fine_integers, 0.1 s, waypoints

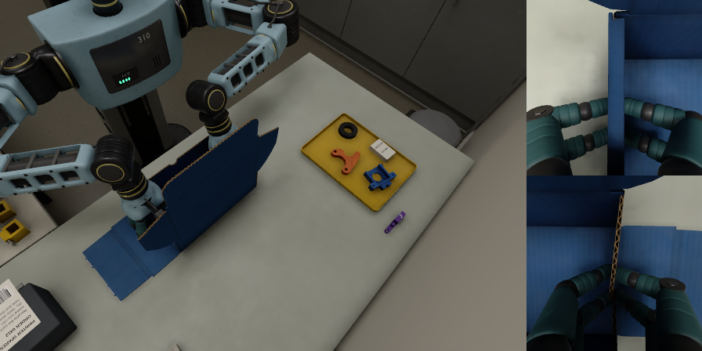R 490 -204 23, 27 3 -96, 8 -100 0, 0, tips 19 -7 130, 19 5 120, -19 7 128, -19 -7 128. L 485 35 10, 39 6 -92, 6 -100 -4, 4, tips 19 12 107, 19 -8 106, -19 -8 105, -19 13 105. Base. Camera 830 -255 739, -34 38 -86, 68 73 6
48986,-20382,2295,-30950,-1302,-4221,0,1884,-715,12959,1857,528,11999,-1857,745,12830,-1857,-679,12796,48517,3480,976,-30270,-731,-6210,449,1860,1243,10659,1857,-825,10551,-1857,-782,10547,-1857,1300,10539,0,0,0

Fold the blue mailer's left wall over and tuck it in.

49066,-20470,1949,-31007,-1230,-4044,0,1908,1338,11767,1857,-882,11297,-1857,-273,12354,-1857,353,12323,48723,3341,-420,-30176,-717,-6411,148,1860,1129,10656,1857,-725,10501,-1857,-682,10497,-1857,1250,10589,-23,13,-2
